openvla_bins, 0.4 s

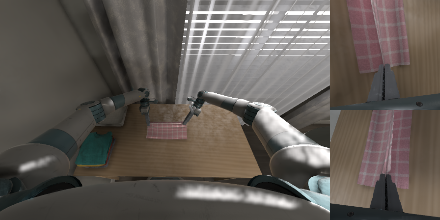R 156 105 879, -46 80 40, 0 -45 89, 2. L -132 114 880, 7 89 45, 0 45 -89, 2. Base. Head 0 54. Camera 1591, 0 -58 -82

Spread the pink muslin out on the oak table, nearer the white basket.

128 123 149 114 130 124 3 128 123 147 115 127 128 0 128 128 128 128 128
